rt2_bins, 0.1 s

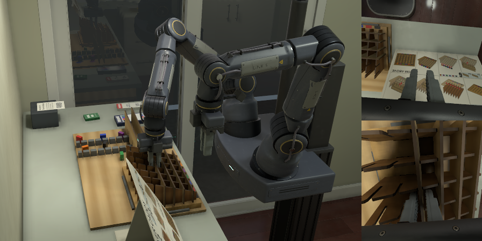R 449 19 99, 0 0 -100, -100 0 0, 13. L 389 332 345, 0 0 -100, 1 100 0, 14. Base. Camera 780 1313 987, -27 -84 -47, -96 29 4

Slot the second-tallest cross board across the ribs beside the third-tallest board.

0 128 128 134 128 128 128 225 128 128 128 128 128 128 223 128 128 128
